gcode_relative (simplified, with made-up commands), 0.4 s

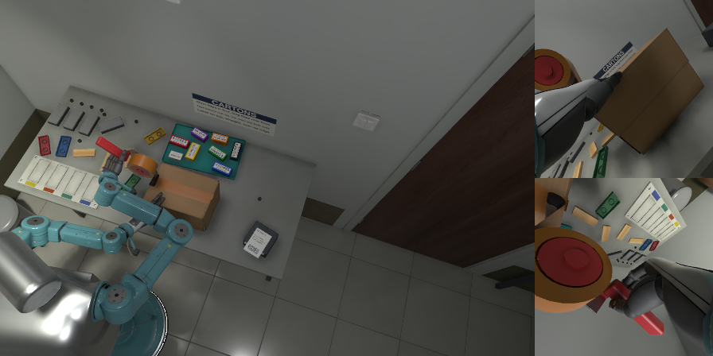R 598 -61 371, 99 -14 -2, 8 68 -73, 16, tips 20 30 124, 21 61 125, 4 60 125. L 435 -183 131, 39 -19 -90, -82 37 -43, 34, tips 56 -104 75, 27 -147 92, 4 -158 97. Base. Camera -32 -604 1758, 41 -2 -91, 13 -99 8

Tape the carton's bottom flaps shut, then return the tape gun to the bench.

T1 G91 G1 X-7.2 Y-42.0 Z16.6 A14.0 B-1.7 C-0.8 S1.1
T1 M100 (thumb) -2.1 -0.4 0.4
T1 M100 (index) 0.6 -1.5 -0.6
T1 M100 (middle) -0.3 1.5 0.4
T2 G91 G1 X0.0 Y0.0 Z0.0 A0.0 B0.0 C0.0 S18.1
T2 M100 (index) -0.6 2.8 2.7
T2 M100 (middle) 0.3 4.6 3.9
